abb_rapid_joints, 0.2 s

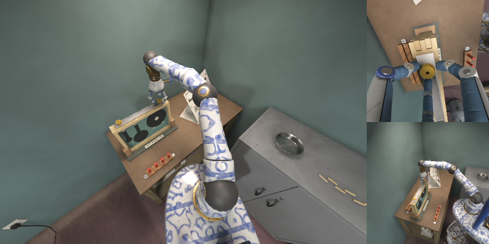R joints 13 62 74 55 -58 94 -127, 630 149 314, 0 0 -100, -97 23 0, 36, tips 0 -26 147, 22 13 147, -22 13 147. Torso joints 576. Base. Camera 14 134 834, 61 -14 -78, -22 -97 0
MoveAbsJ [12.6,61.9,73.6,55.1,-57.9,93.7,-127.1], vmax, fine, tool0;
g_MoveTo 35.9;
Set_thumb [0.0,-26.3,146.6];
Set_index [22.5,12.6,146.5];
Set_middle [-22.4,12.8,146.6];
Set_torso [575.7];
Set_base [0.0,0.0,0.0];

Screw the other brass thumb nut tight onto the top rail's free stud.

MoveAbsJ [12.7,62.9,75.5,54.8,-59.7,94.6,-153.2], vmax, fine, tool0;
g_MoveTo 28.0;
Set_thumb [0.0,-21.3,146.6];
Set_index [18.4,10.6,146.5];
Set_middle [-18.4,10.8,146.6];
Set_base [0.1,0.0,0.0];
